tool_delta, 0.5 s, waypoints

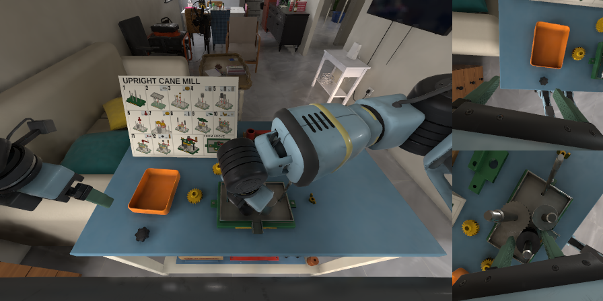R 62 415 197, 18 97 18, 70 0 -71, 52. L -311 324 157, 2 99 16, 98 1 -18, 110. Base. Head 0 48. Camera 509, 0 74 67, 100 0 0

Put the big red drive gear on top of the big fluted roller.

R512500453500500500500 L500500500 B500500500
